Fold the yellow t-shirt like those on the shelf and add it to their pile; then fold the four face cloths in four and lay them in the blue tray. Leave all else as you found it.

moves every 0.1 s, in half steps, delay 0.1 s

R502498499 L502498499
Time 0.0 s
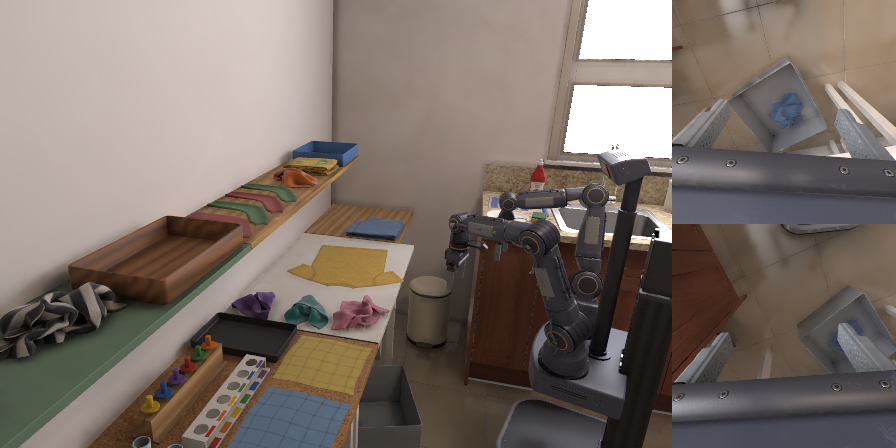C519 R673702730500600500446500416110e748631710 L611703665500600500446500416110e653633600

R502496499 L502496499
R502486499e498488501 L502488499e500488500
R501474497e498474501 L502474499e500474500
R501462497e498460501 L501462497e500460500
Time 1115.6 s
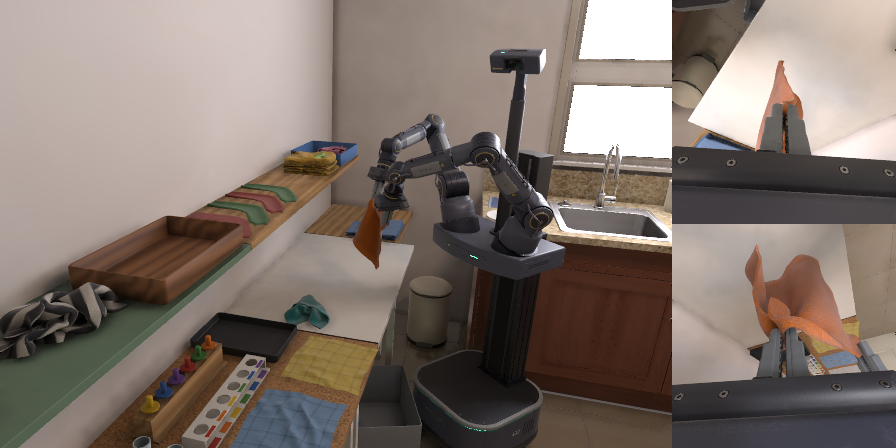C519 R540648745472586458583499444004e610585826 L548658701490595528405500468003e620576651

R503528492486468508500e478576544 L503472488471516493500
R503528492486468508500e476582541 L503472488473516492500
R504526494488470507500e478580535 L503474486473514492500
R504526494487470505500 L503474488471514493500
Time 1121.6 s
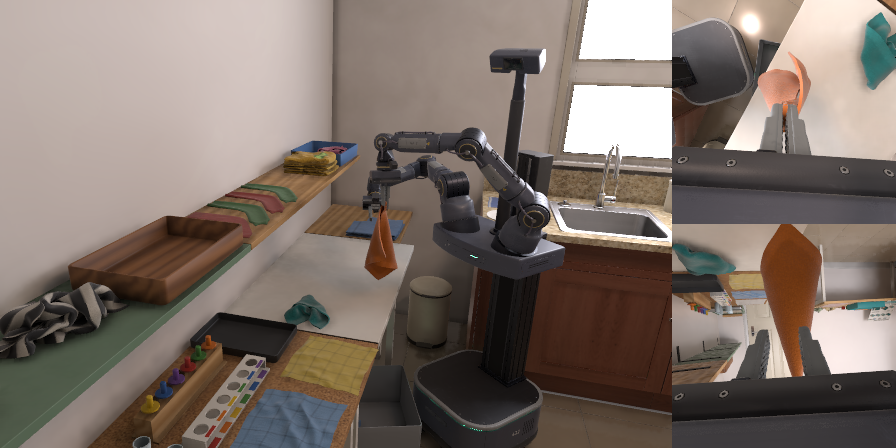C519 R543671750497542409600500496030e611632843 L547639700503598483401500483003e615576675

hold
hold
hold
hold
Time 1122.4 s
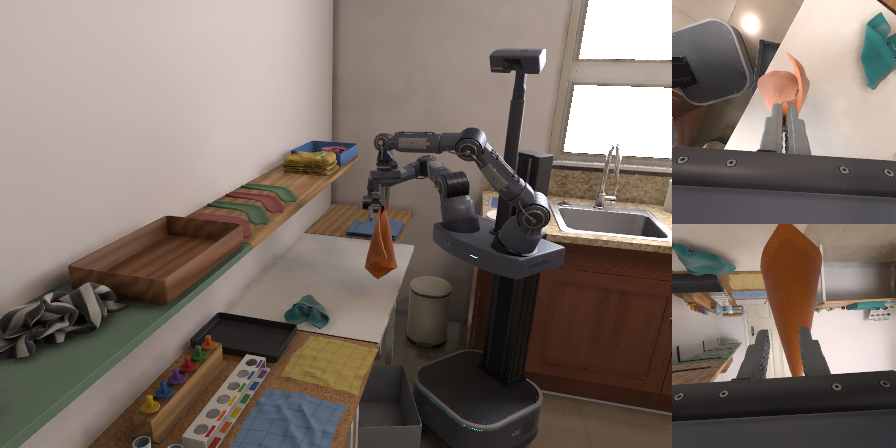C519 R543671750497542409600500496030e611632843 L547639700503598483401500483003e615576675

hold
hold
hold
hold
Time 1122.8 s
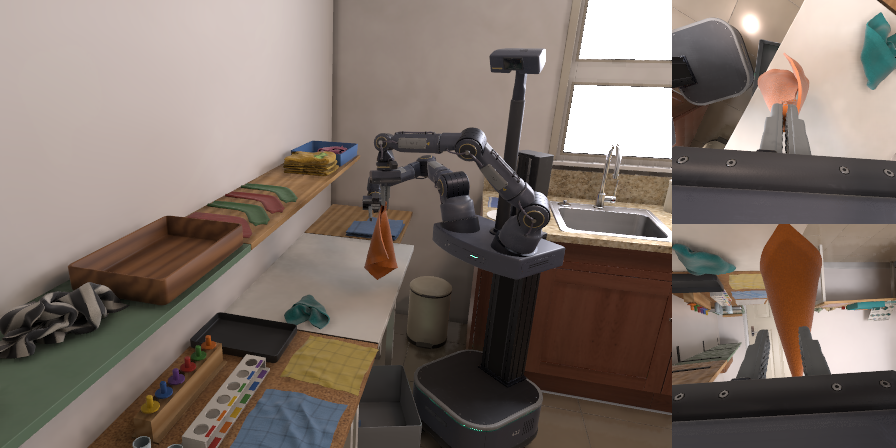C519 R543671750497542409600500496030e611632843 L547639700503598483401500483003e615576675

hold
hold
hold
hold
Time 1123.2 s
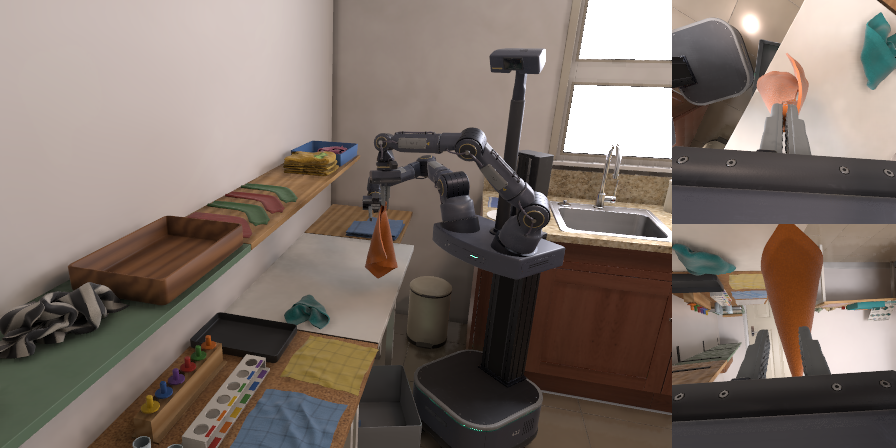C519 R543671750497542409600500496030e611632843 L547639700503598483401500483003e615576675

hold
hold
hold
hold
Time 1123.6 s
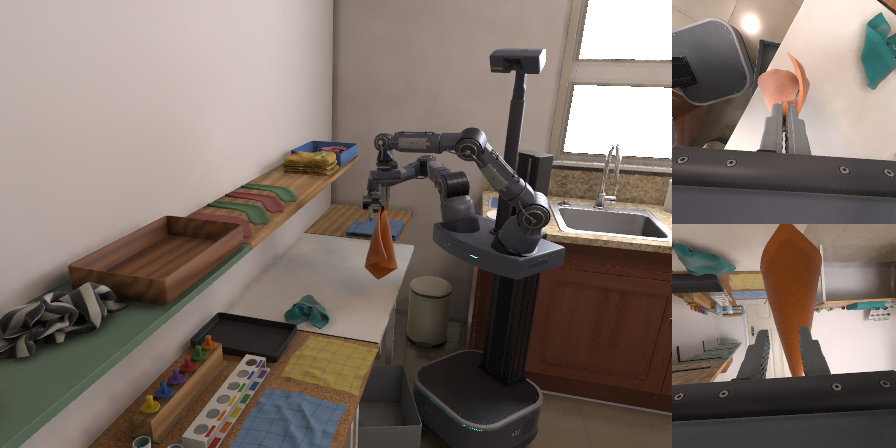C519 R543671750497542409600500496030e611632843 L547639700503598483401500483003e615576675

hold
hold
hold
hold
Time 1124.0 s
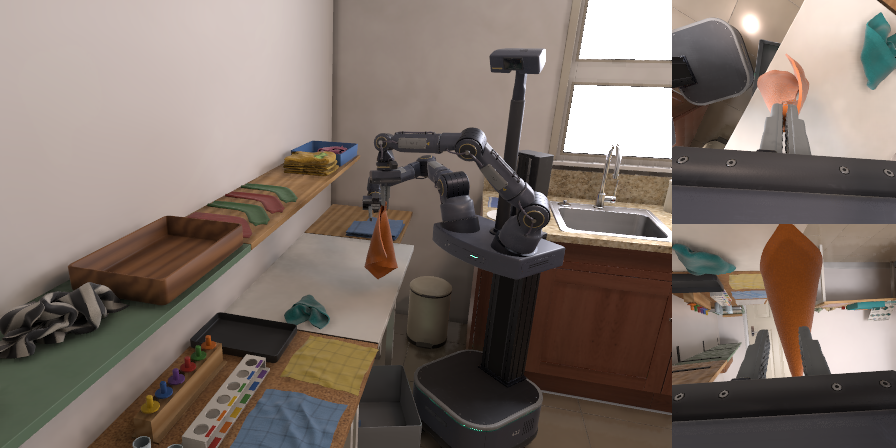C519 R543671750497542409600500496030e611632843 L547639700503598483401500483003e615576675

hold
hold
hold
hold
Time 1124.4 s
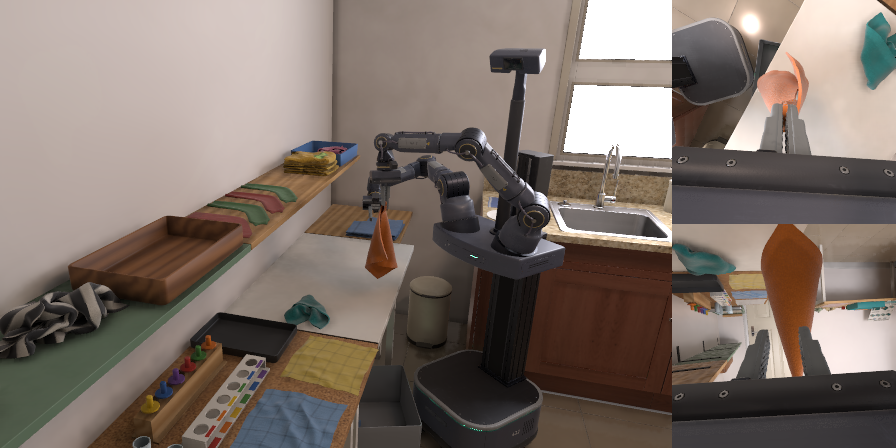C519 R543671750497542409600500496030e611632843 L547639700503598483401500483003e615576675

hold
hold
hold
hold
R503500501500498500500 L501498502498514501500
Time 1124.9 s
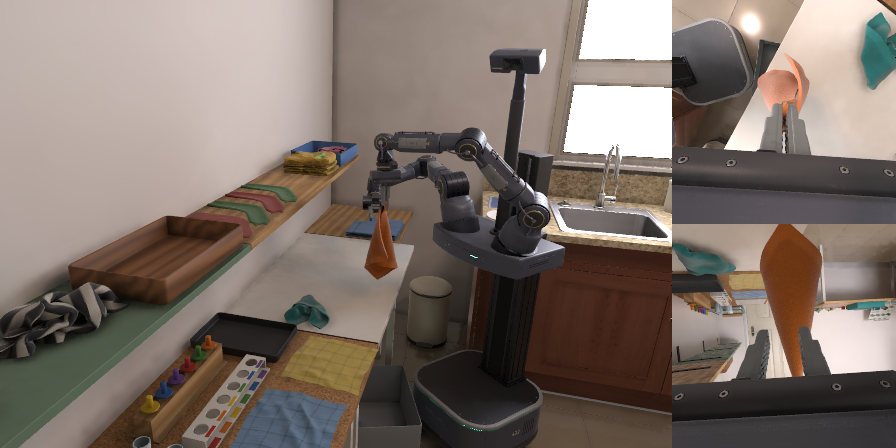C519 R543671750497542409600500496030e611632843 L547639700503598483401500484003e615576675

R504502500500496500500 L500498504498526501500
R504504498500496500500 L501498506496534500500
R504504498500496500500 L502498504496534500500
R504504498498494501500 L502496504496536500500
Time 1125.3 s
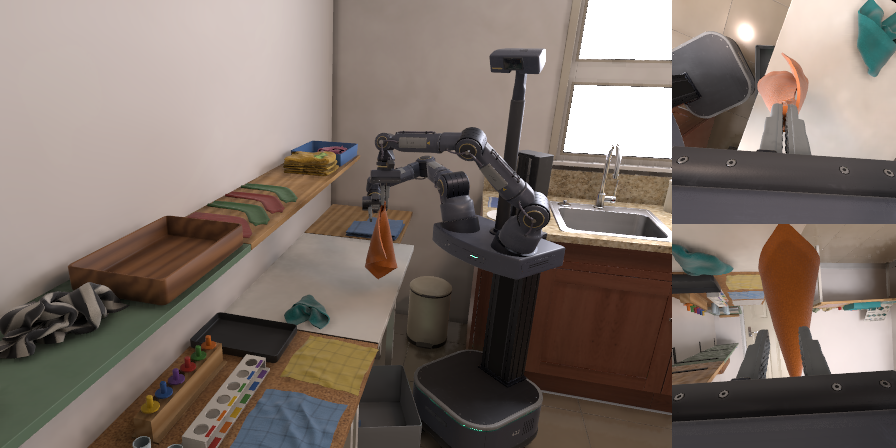C519 R543672750499542409600500499030e610633842 L546639701500598480400501504003e616576675

R504504500498494501500 L502496504496534502500
R504506500500496500500 L502496504494534502500
R504506500500496500500 L502498504493536503500
R504504500500494500500e490494498 L502496504493536503500
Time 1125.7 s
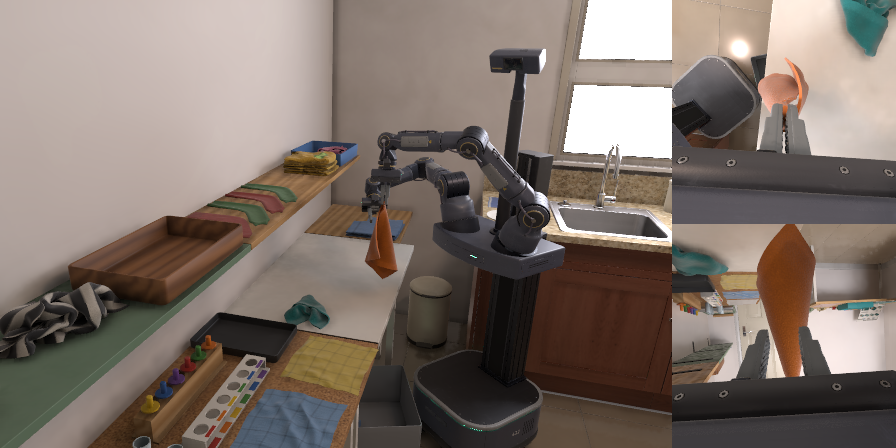C519 R543674750503541409600500503030e609635842 L546639702492597477405500532003e617574675

R504504498e485488496 L502496504493534503500
R504504498500496500500e485486496 L502496504493534503500
R504504498498496501500e488490497 L502498504493534503500
R504502500498494501500e488496497 L502494504493534505500
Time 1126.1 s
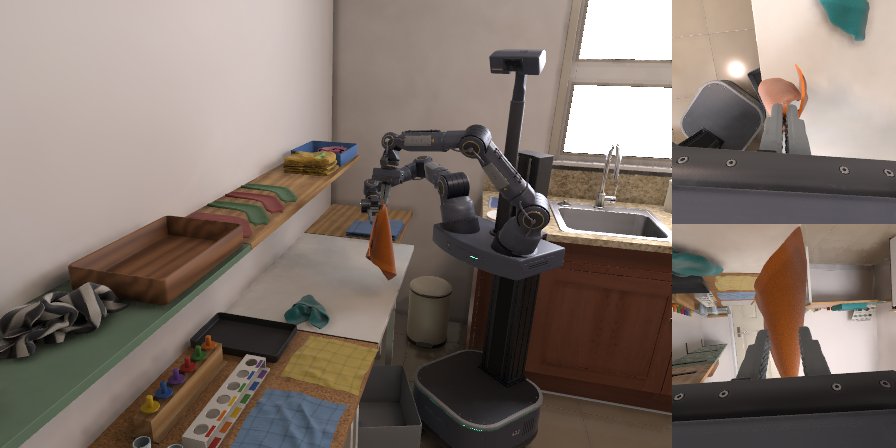C519 R543675750506541409600500506030e606632842 L545639703485595474415501553003e619573674

R504504500500494500500e488504497 L502496504493534505500
R504506500 L502498504492534508500
R504504500500496500500 L502496504492534508500
R504506500500494500500 L502496504492534508500
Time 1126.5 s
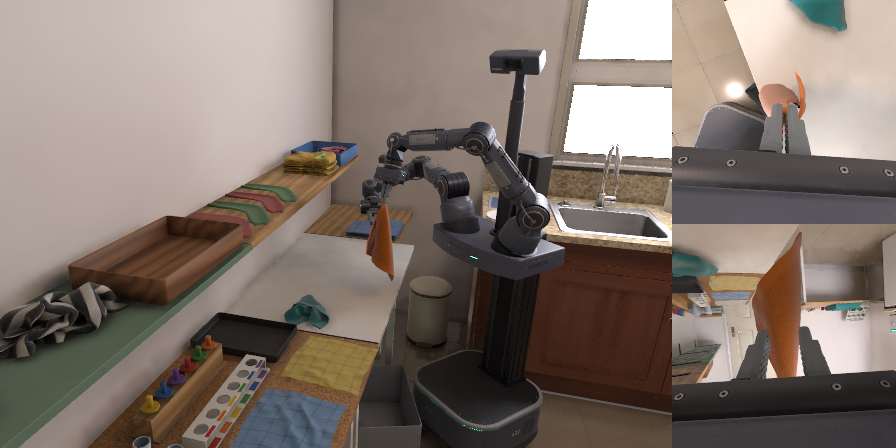C519 R544676750509541409600499509030e605633841 L545638703475593474428500570003e622570673

R504504498 L502496504494534507500
R504504498500496500500 L501498502495536509500
R504504500498496501500 L501498502495534509500
R504504500498494501500 L502496504494536511500
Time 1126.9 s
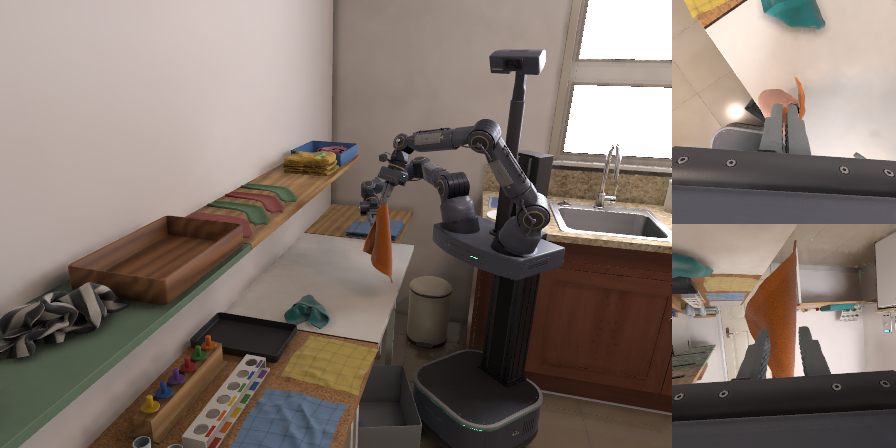C519 R544677750512540409599500513030e603634841 L545638704464591478447500585003e626568669

R504504500500494500500 L502496506494536511500
R504504498500494500500e488496498 L502496504496534510500
R504504498e490492498 L501496502497534512500
R504504500500496500500e490496498 L502496504497534512500
